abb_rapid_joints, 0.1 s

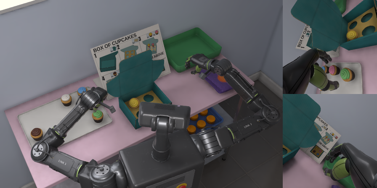R joints 30 84 -11 110 86 -48 6, 503 -384 208, 41 13 -91, 87 27 42, 22, tips 15 28 125, 24 65 125, 6 65 126, -10 40 66, -21 39 59. L joints 73 39 -54 117 57 -84 17, 501 110 154, 28 14 -95, -71 70 -10, 65, tips 15 -7 125, 23 -87 126, 6 -86 125, -10 -40 66, -22 -39 59. Torso joints 362. Base. Camera -599 313 1422, 63 -24 -74, -37 -93 -1
T_ROB_R: MoveAbsJ [30.2,84.2,-10.6,109.5,86.2,-48.3,6.0], vmax, fine, tool0;
T_ROB_R: g_MoveTo 21.8;
T_ROB_R: Set_thumb [15.1,28.2,124.5];
T_ROB_R: Set_index [23.7,64.9,125.4];
T_ROB_R: Set_middle [6.0,65.1,125.6];
T_ROB_R: Set_ring [-10.0,39.7,66.0];
T_ROB_R: Set_little [-21.3,39.2,59.1];
T_ROB_L: MoveAbsJ [73.2,39.4,-54.0,116.8,57.0,-84.4,16.6], vmax, fine, tool0;
T_ROB_L: g_MoveTo 64.6;
T_ROB_L: Set_thumb [14.7,-6.8,124.8];
T_ROB_L: Set_index [23.3,-86.5,125.7];
T_ROB_L: Set_middle [6.4,-86.4,125.3];
T_ROB_L: Set_ring [-9.5,-40.3,65.9];
T_ROB_L: Set_little [-21.6,-39.0,59.2];
Set_torso [361.8];
Set_base [0.0,0.0,0.0];

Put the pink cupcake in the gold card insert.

T_ROB_R: MoveAbsJ [30.3,84.1,-10.7,109.4,86.2,-48.4,5.9], vmax, fine, tool0;
T_ROB_R: g_MoveTo 22.3;
T_ROB_R: Set_index [23.7,65.4,124.6];
T_ROB_R: Set_ring [-10.0,39.8,65.9];
T_ROB_R: Set_little [-21.1,39.2,59.0];
T_ROB_L: MoveAbsJ [70.9,39.6,-53.9,108.0,56.9,-78.0,9.6], vmax, fine, tool0;
T_ROB_L: g_MoveTo 65.1;
T_ROB_L: Set_thumb [14.8,-6.3,124.8];
T_ROB_L: Set_index [23.7,-86.9,125.7];
T_ROB_L: Set_middle [6.3,-86.6,125.3];
T_ROB_L: Set_ring [-9.5,-40.3,66.1];
T_ROB_L: Set_little [-21.3,-39.1,58.5];
